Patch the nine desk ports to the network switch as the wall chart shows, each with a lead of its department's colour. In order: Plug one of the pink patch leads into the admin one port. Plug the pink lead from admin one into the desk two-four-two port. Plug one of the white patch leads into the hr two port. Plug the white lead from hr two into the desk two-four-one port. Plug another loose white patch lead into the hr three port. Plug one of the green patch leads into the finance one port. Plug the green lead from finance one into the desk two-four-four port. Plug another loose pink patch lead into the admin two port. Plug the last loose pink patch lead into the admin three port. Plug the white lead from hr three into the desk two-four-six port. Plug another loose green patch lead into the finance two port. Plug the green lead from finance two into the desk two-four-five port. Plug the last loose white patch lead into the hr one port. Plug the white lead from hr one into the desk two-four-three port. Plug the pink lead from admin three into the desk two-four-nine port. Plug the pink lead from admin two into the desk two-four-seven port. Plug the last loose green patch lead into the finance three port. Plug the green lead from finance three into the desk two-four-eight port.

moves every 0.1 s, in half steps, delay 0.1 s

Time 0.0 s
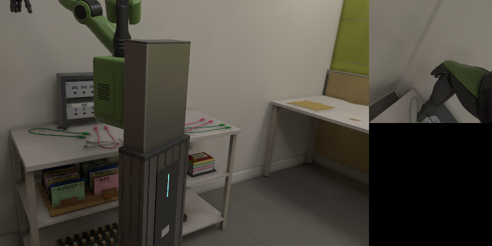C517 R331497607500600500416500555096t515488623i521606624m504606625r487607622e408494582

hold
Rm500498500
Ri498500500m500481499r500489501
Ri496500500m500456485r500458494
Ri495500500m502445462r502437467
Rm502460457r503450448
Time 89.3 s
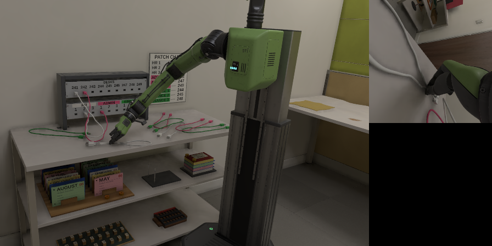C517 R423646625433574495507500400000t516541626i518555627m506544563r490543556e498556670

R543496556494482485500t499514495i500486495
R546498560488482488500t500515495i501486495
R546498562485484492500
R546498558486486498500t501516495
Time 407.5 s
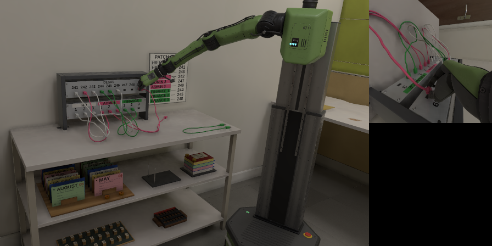C517 R447597720449563558434515426000t506536624i518557626m506545563r489543556e545519703

R496498514
Rt521539480
hold
hold
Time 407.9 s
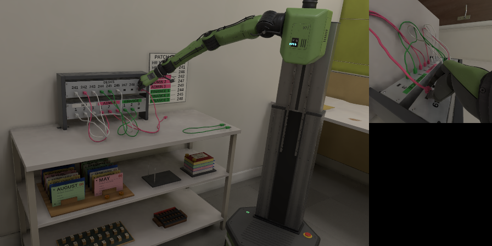C517 R447596720449563558434515426002t511535625i517558626m506545563r489543556e545519703

hold
R500500500t497536482i508465480
R502498492500500500500t482523489i506471484
R506496486500502496500t481501502i501494497
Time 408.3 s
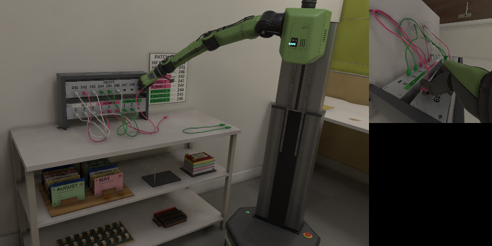C517 R447597723450563559433515427000t538562612i520536617m506545562r489543556e545519703

R510498482t485496505i500500502
R510500482498502494500t485495505i500499500
R508500486498502496500t482476513i498513507m500498512r501497511
Rt482477512i498512506
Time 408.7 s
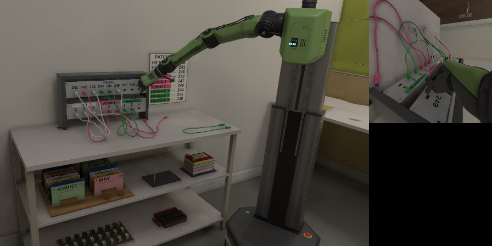C517 R448597719452565559433517428000t533564612i519539620m506545563r489543556e543514704

Rt482480511
Rt485492504i500499499m500500501r500501501
R500500494500502500500t489499501i501496498m500500499
R502502474498506504500t489490502i499504501r500500499
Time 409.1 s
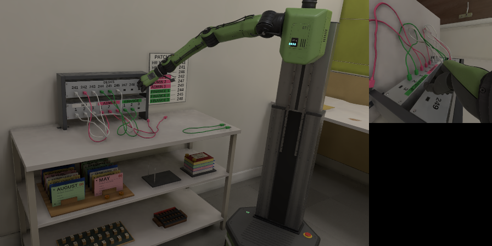C517 R449596718453565559433517428000t528553620i517547624m506543574r490540566e543514704

R503504450498510506500t490477504i497517503m500500501
R507502428496514508500t490472504i496523503r500500501
R517496414496518510500t491472504i496523503r500500501
R527490404494520514500t495486501
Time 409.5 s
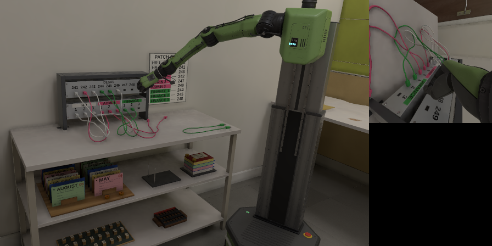C517 R449597709454564561428513432000t522537623i516559626m506543574r490540565e542513703

R537486404494520514500t497495500
R541482415494518514500t497499500i499501500
R539480433494516512500
R533482450496512510500
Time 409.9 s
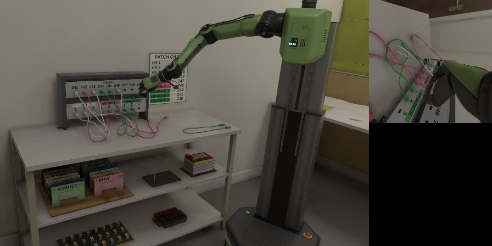C517 R456594690457563565418503443018t517524624i514570626m507543574r490540566e540510701

R526486466498510506500
R514492484498506504500
hold
hold
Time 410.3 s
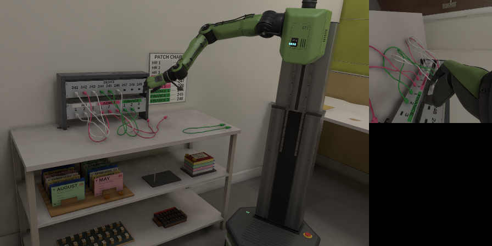C517 R461591682459562567414497449018t516524624i514570627m507543574r490540566e540510701

R500502500
Rt499501501
hold
B501500498
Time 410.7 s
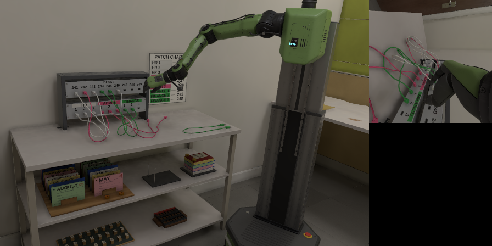C517 R461592682459562567414497449018t516524624i514570627m507543574r490540566e540510701

B507500488
B516500472
R500500500 B526499453
R498502500 B534498439
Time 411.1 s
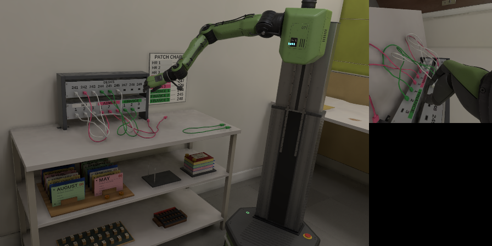C517 R462591686461562568412497452017t515525625i514570627m507543574r490540566e540510702

R498502502 B539498431
B540497431
B538498434
B533498443
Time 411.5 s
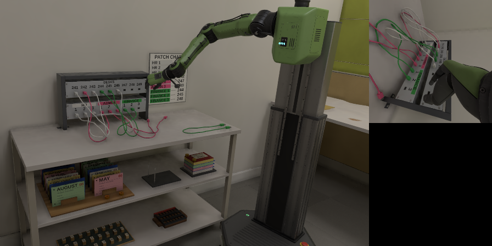C517 R464592712476562575404497472017t515525625i514570627m507543574r490540566e545509711

B526499455
B516499471
R502498499
R501498497
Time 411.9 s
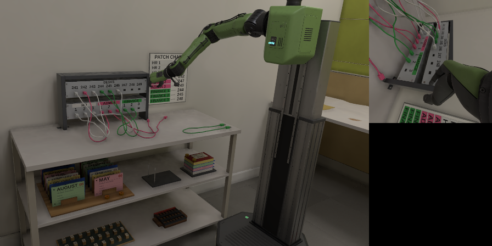C517 R467592724485562577402497482017t515525625i514570627m507543574r490540566e547509715

hold
hold
hold
hold
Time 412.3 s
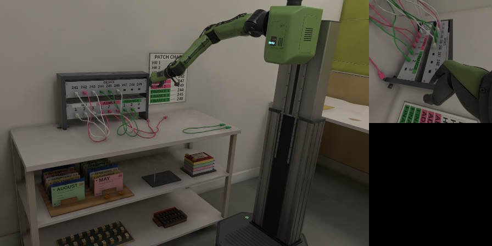C517 R468592724485562577402497483017t515525625i514570627m507543574r490540566e547510715

hold
R502498499
hold
hold
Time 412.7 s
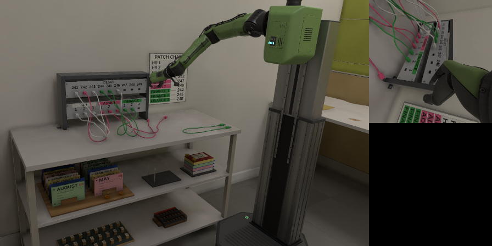C517 R467592724484562577402497482017t515525625i514570627m507543574r490540566e547510715

hold
hold
R500504500
R500514500e500514500
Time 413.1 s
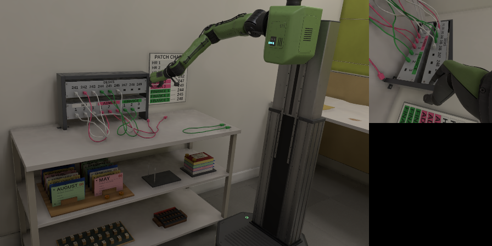C517 R467592724484562577402497482017t515525625i514570627m507543574r490540566e547510715

R500528500e496524500
R499540498e497538499
R499550498e507556502
R500558500e513570501
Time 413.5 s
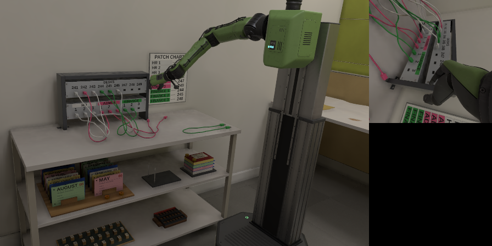C517 R467598724485562577402497482017t515525625i514570627m507543574r490540566e548519715

R500556500e511564500
R502552499e504556500
R499546498e500544500
R499544498e498542501
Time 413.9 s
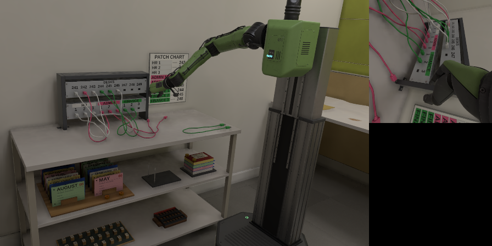C517 R467608724485563577401498483017t515525625i514570627m507543574r490540566e549529715

R500546500e500546500
R502546499e500544500
R502548499e500546500
R500548500e503550501
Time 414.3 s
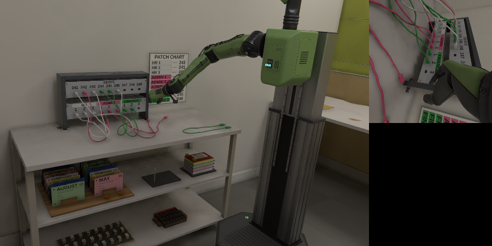C517 R467618724485562577401498483017t515525625i514570627m507543574r490540566e549538715

R500548500e502548499
R500546500e500544500
R500544500e498542501
R499538498e493530498
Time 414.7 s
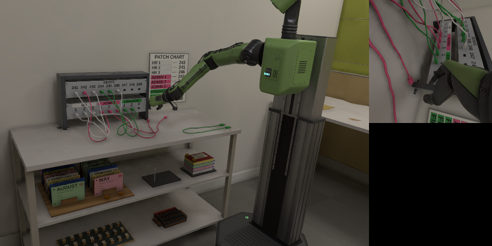C517 R467628724485562577402498483017t515525625i514570627m507543574r490540566e549548715

R501528497e489516498
R502514499e493508498
hold
hold
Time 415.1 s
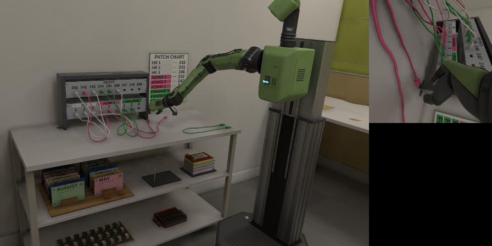C517 R467634724484562577402497482017t515525625i514570627m507543574r490540566e547553714

hold
hold
hold
R490494502501502502500
R480490503500506504500
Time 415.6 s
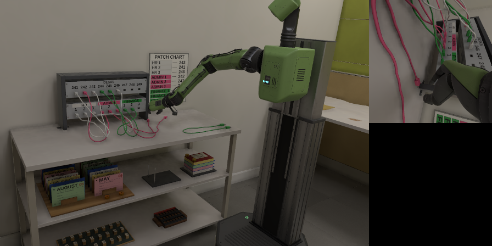C517 R467634724484562577402497482017t515525625i514570627m507543574r490540566e547553715

R472490505500508504500
R469494503500508504500
R473502502496508501500
R480512499496506500500
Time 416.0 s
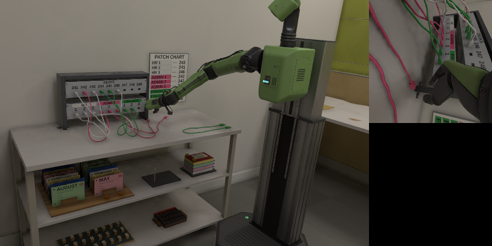C517 R461633725487562577401494488017t515525625i514570627m507543574r490540566e550561713

R489518498497502497500
R493518498497500497500
hold
R500502500
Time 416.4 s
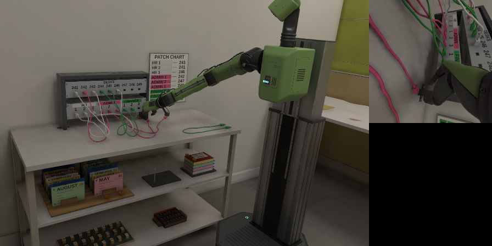C517 R459637725490565576401496491017t515525625i514570627m507543574r490540566e550570710

hold
hold
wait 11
R501510502499502498500
R500522504497502497500i499499500
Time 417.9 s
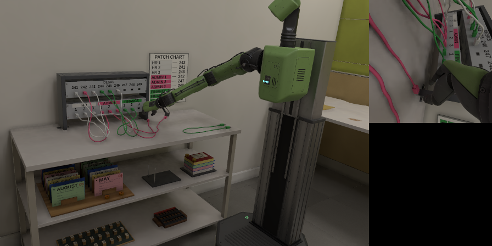C517 R459637725490564576401496490017t515525625i514570627m507543574r490540566e551572709

R500530506496500495500
R500530506496500495500t500501500
R500526506
R500522504497502497500t500502500i499499500
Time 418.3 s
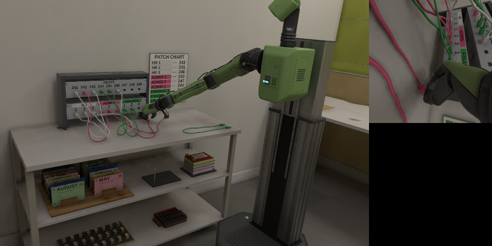C517 R459642726492566574400498491017t515525625i514570627m507543574r490540566e551576707

R501516502t500501500
R500512500499500498500
hold
R501502502
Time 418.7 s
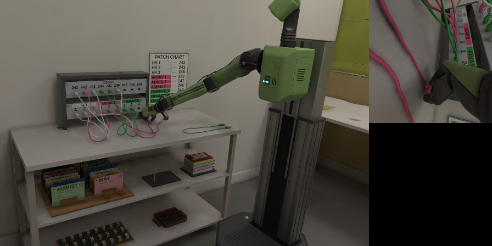C517 R459646726494568573400500492015t515526625i514569627m507543574r490540566e551579705

hold
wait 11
Rt500502500i499494500
Rt500506500i500489500
Ri500488500
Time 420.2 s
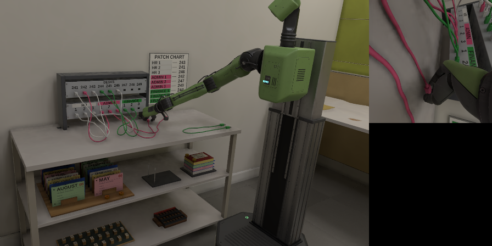C517 R459647727494568573400500492014t515527625i514568627m507543574r490540566e551579705

Rt500505500i500488498
Rt500505500i500492498
Rt501512497i502485496m500500499r500500499
Rt503527490i504475490m500500497r500500497
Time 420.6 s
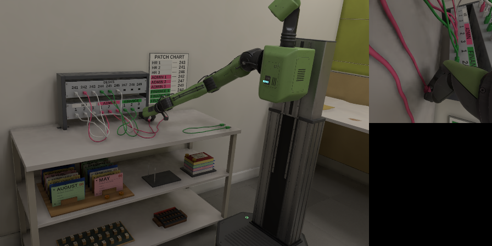C517 R459647727494568573400500492006t515529626i516556627m507543574r490540566e551579705

Rt505539481i507464481
Rt505540480i507464479m500500497r500500497
Rt506538481i506463479m500500497r500500497
Rt506536483i507462478m500500497
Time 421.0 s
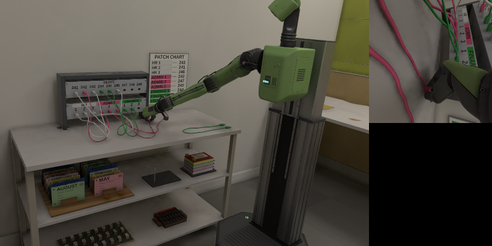C517 R459646727494568573400500492003t514532624i517556627m507543571r490540563e551579705

R499486498501500502500t507535483m500500497r500500497
R500468496504500505500
R502458495507500506500m500500497r500501497
R503462492506500504500
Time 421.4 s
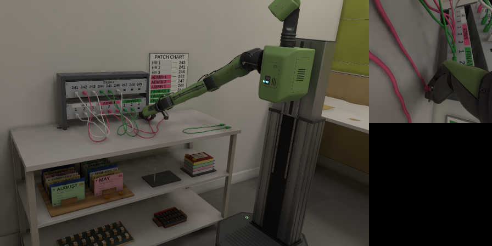C517 R459642726493566575400498492003t514532624i516556627m507543567r490540559e551575708

R502474493503500503500m500500497r500501498
hold
hold
Rt508535483m500501499r500501499
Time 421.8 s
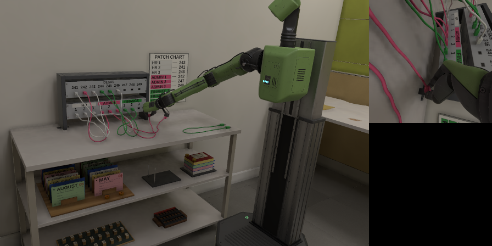C517 R459638725491565576400496492003t514532624i516556627m507543564r490542557e551572709

hold
R502498495
R508496482
R514494469
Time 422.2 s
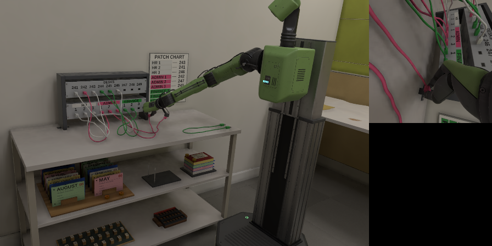C517 R459638725492565576400497492003t516532624i516556627m507544563r490543556e551572709

R515492466
R513492473
R508496486
R502500495
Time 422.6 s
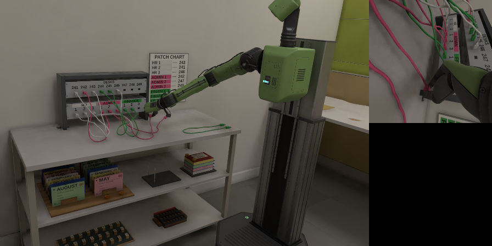C517 R462636719492565576400497492003t517532624i516555627m507544563r490543556e551571710

hold
hold
R500498500
R500492500e500492500
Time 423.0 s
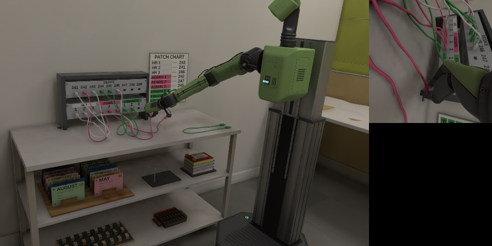C517 R462637718492565576400497492003t517532624i516555627m507544563r490543556e551571710

R500480500e500480500
R500466500e500468500
R502456499e500456500
R502446499e499448503
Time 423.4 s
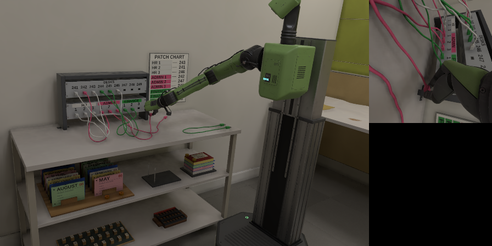C517 R462633718492565576400497492003t518532624i516555627m507544563r490543556e551567710

R500442500e497444503
R500444500e497446503
R500448500e499450503
R500452500e500452500
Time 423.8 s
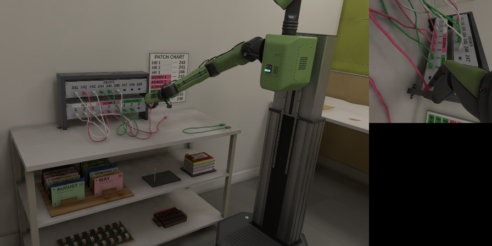C517 R462621718491564576400496492003t518532624i516555627m507544563r490543556e551556711

R500450500e500452500
R502452499t503536483i508463479m500501499e500454500
R502450499e500452500
R503452501e500454500
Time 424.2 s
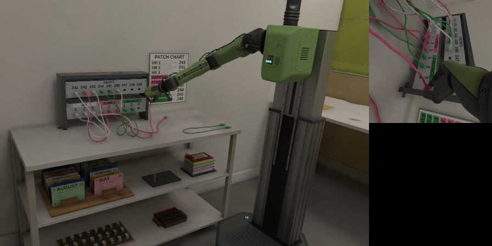C517 R462610718491564576400496492004t518532624i516555627m507545563r490543556e551543711

R501452502e500454500
R500454500e500456500
R500452500e500454500
R500454500e500456500
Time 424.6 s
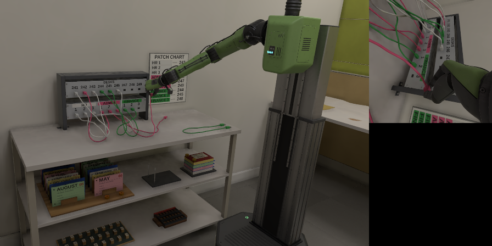C517 R462601718491564576400496492004t518532624i516556627m507545562r490543556e551536711

R500462500e501462497
R502476499e503476497
R502488499
R500498500t502536483
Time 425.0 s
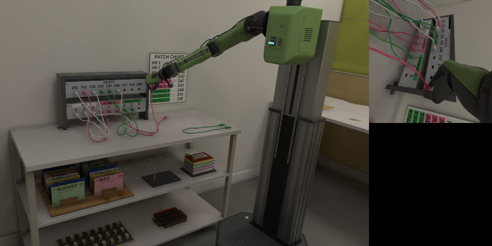C517 R462593718492565576400497492004t518532624i516556627m507545562r490543556e551528710

hold
hold
hold
R490500495498492501500
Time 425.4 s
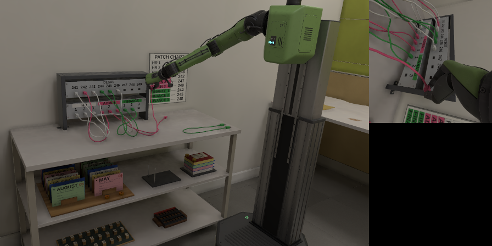C517 R462593718492565576400497492004t517532624i516556627m507545562r490543556e551528710

R478502493496480501500
R471502492494472500500
R470504488492466501500
R471504486489462500500
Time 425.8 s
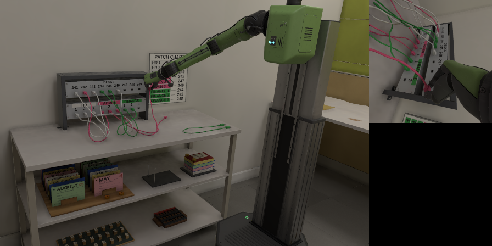C517 R457594717480567572403496477004t517532624i516556627m507545562r490543556e551525711

R472502487489462500500
R473506497492470501500
R475508508494478502500
R481510512496486501500
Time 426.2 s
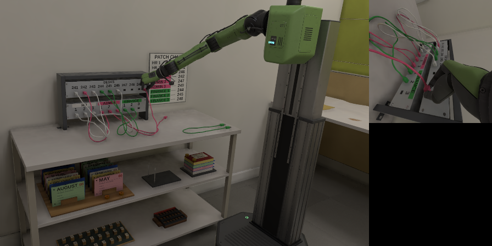C517 R451595715465571562410494457004t517532624i516556627m507545562r490543556e550522712

R488506513499492503500
R495504508
hold
R499500498498500501500
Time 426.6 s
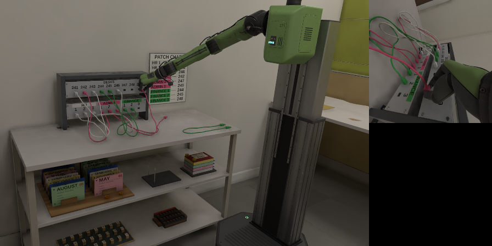C517 R448597717460571558414492450004t517532624i516556627m507545562r490543556e550525711

R499498498
hold
R500498500
Rt502534485i508464481
R499500503502496499500t501530487i507467484
